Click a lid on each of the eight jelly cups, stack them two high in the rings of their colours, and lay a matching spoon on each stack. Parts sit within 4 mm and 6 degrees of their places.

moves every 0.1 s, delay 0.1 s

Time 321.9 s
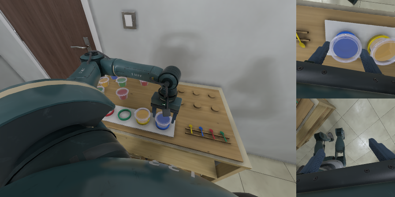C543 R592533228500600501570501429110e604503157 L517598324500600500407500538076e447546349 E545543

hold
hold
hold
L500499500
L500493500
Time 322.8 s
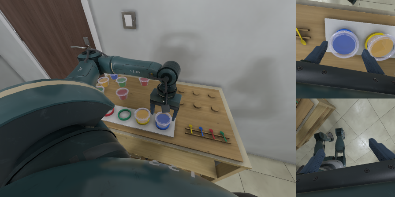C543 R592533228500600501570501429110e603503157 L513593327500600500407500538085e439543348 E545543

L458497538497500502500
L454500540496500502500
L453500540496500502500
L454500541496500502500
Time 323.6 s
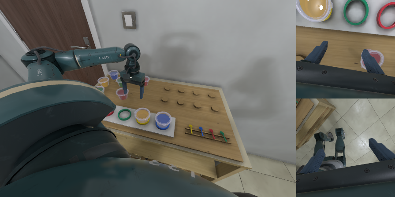C543 R592533228500600501570501429110e604503157 L475592361495599487407500537085e411538332 E545543

L465502531498501501500
L475505523499501501500
L485507514499500501500
L494505506
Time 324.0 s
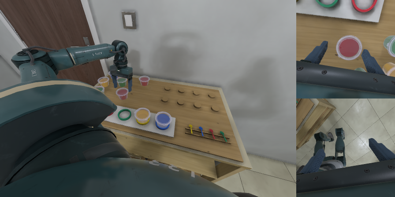C543 R592533228500600501570501429110e604503157 L461593373494599484407501538085e410537331 E545543

hold
hold
hold
hold
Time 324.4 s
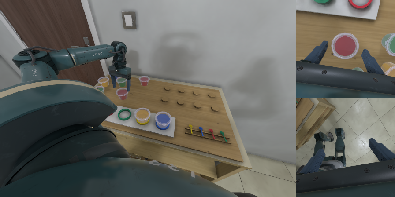C543 R592533228500600501570501429110e604503157 L460594374494598484407500538085e410538331 E545543

L500508501
L500516501
L500517501
L500512500
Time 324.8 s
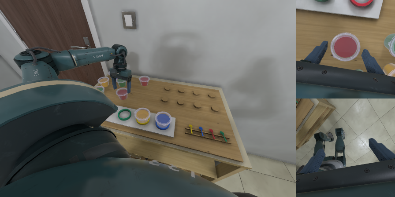C543 R592533228500600501570501429110e604503157 L460599374493598484407500538085e411538331 E545543

L500506500
L500502500
hold
hold
L500500500500500500497
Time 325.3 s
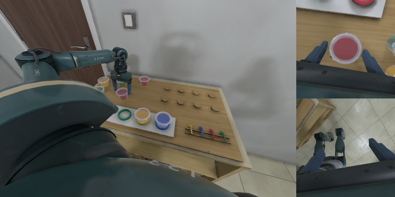C543 R592533228500600501570501429110e604503157 L460601374493598484407500538085e411538331 E545543

hold
L501500500500500500497
hold
L500500500500500500497
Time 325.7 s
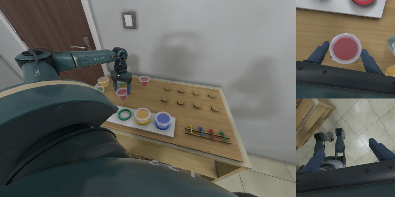C543 R592533228500600501570501429110e604503157 L461601374493598484407500538079e411538332 E545543

hold
L500500500500500500497
hold
L500498500
L499491498
L497483493
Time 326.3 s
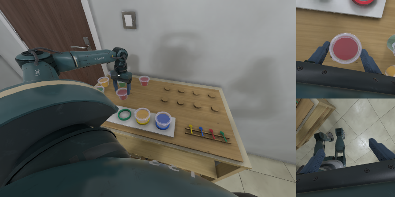C543 R592533228500600501570500429110e604503157 L460600374493598484407500538077e411538331 E545543

L490479481
L484480468
Re501500500 L479485458e471492466
L476490453500500500500e470495460
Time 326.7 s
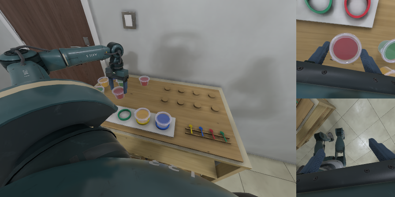C543 R592533228500600501570501429110e604503157 L455592364493599484407500538076e401534321 E545543

L478494455
L481497462
L487502473
L492505484
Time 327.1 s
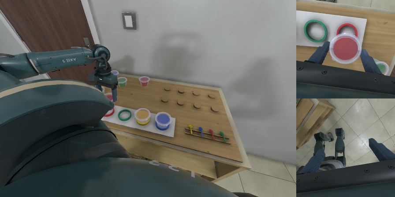C543 R592534228500600501570500429110e604504157 L447591346494599485407500538076e392532306 E545543

L496504493
hold
hold
L500506500
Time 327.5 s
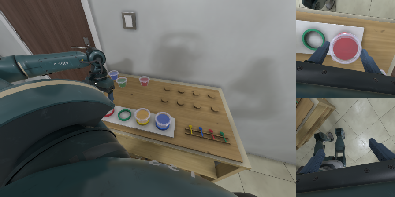C543 R592534228500600501570501429110e604504157 L445592343494599484407500538076e392532304 E545543

L500512500
L500513500
L500511500
L500509500
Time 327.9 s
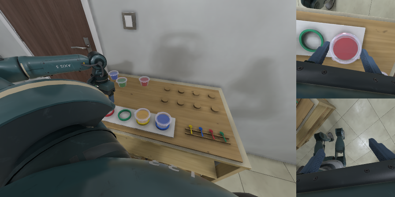C543 R592534228500600501570501429110e604504157 L445597343494598484407500538076e392532305 E545543

L500508500
L500505500
hold
hold
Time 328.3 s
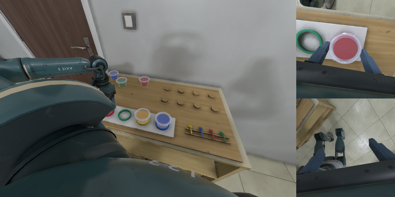C543 R592534228500600501570501429110e604504157 L445599343494599484407500538076e392531305 E545543

L500500500
hold
hold
hold
L500500500500500500509
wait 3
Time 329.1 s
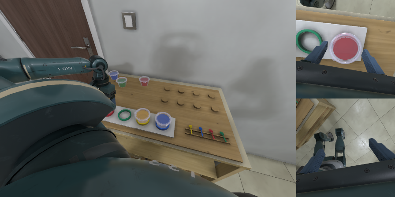C543 R592534228500600501570501429110e604504157 L445599343494599484407500538085e392531305 E545543

L500498500
L500492500
L497487504500501500500
L491486515500504500500
L483490527500509500500
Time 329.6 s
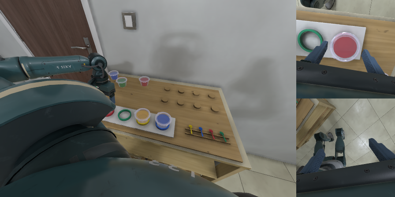C543 R592534228500600501570501429110e604504157 L444596344493599484408500539085e392531305 E545543

L476494537500515500500
L472497544500520500500e507505515
L471499546500522500500
L471500545500522501500
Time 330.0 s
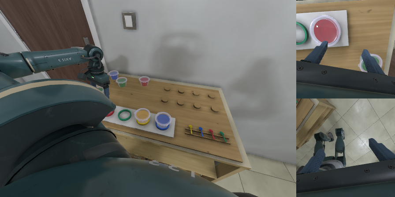C543 R592534228500600501570501429110e604504157 L433593361490599486420501560085e395533311 E545543

L474501539500518501500
L480503531500513500500
L487506521501508500500
L493506512501504501500
